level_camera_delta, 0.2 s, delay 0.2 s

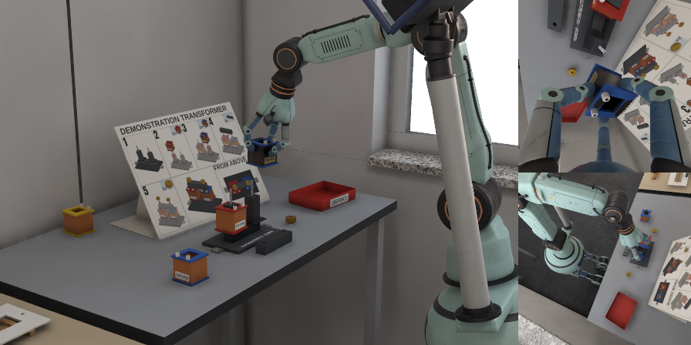R 12 501 1973, -26 94 23, -68 -35 65, 47, tips 0 -25 145, 31 16 146, -31 16 146. Base. Camera 717, 0 28 96, 100 1 0

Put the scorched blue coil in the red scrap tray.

R554509575499530498485t500516493i472489488m527488489 B500500500
